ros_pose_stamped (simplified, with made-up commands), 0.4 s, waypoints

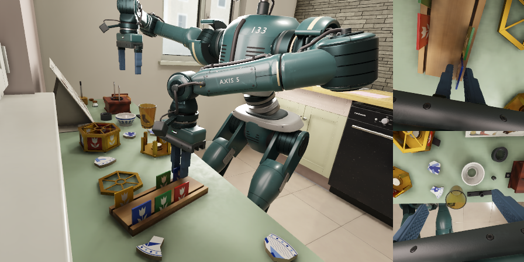R 354 -315 233, 0 0 -100, 0 -100 0, 110. L 448 118 42, 0 0 -100, 8 -100 0, 20. Base. Camera 784 520 339, -65 -68 -34, -74 67 8
right_pose: {position: {x: 0.3537, y: -0.3149, z: 0.2331}, orientation: {x: 1.000, y: 0.000, z: 0.000, w: 0.000}}
right_gripper: {position: 0.1100}
left_pose: {position: {x: 0.4475, y: 0.1178, z: 0.0418}, orientation: {x: 0.999, y: 0.041, z: -0.001, w: 0.002}}
left_gripper: {position: 0.0195}
base: {forward: 0.0000, left: 0.0000, turn_left: 0.000}

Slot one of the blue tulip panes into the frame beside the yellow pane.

right_pose: {position: {x: 0.3538, y: -0.3149, z: 0.2330}, orientation: {x: 1.000, y: 0.000, z: 0.000, w: 0.000}}
left_pose: {position: {x: 0.4478, y: 0.1179, z: 0.0417}, orientation: {x: 0.999, y: 0.036, z: -0.004, w: 0.003}}
left_gripper: {position: 0.0000}
base: {forward: 0.0002, left: -0.0003, turn_left: 0.000}
